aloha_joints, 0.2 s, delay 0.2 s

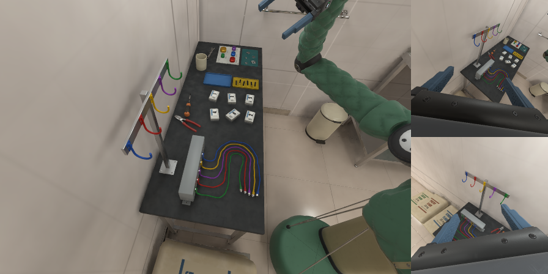R joints 38 79 23 122 -87 91 0, 528 -541 652, 83 21 -51, 40 -86 30, 93. L joints 77 23 -29 97 -89 87 -9, 796 21 604, 20 -83 -52, -97 -24 1, 110. Torso joints 693. Camera 794 -51 875, -11 -56 -82, -99 16 2
[1.344, 0.395, -0.513, 1.686, -1.546, 1.527, -0.149, 1.00, 0.666, 1.379, 0.397, 2.132, -1.526, 1.592, 0.005, 0.85, 0.693]

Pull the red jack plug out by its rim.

[1.344, 0.395, -0.513, 1.688, -1.546, 1.527, -0.148, 1.00, 0.577, 1.392, 0.293, 2.251, -1.648, 1.584, 0.278, 0.74, 0.693]
